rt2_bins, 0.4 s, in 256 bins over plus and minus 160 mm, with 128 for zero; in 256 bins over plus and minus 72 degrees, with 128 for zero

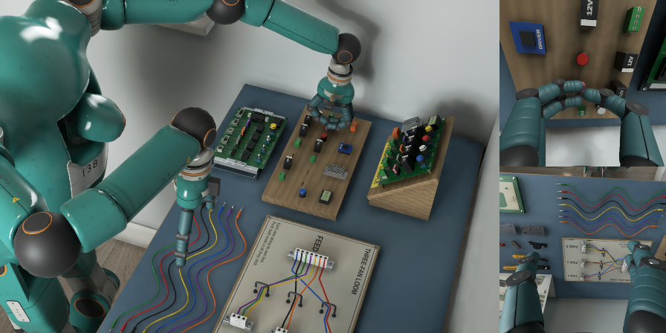R 401 -179 261, 0 0 -100, 0 100 0, 126, tips 0 -75 146, 12 74 147, -12 74 147. L 560 461 31, -7 0 -100, -99 9 7, 0, tips 0 9 130, 12 -8 130, -12 -7 131. Base. Camera 691 -1154 1357, -14 72 -68, 97 24 5

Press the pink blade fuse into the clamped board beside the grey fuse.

0 128 128 128 128 128 128 0 128 128 128 128 128 128 128 128 128 121 123 144 128 128 128 255 128 128 128 128 128 128 128 129 127 128 128 128
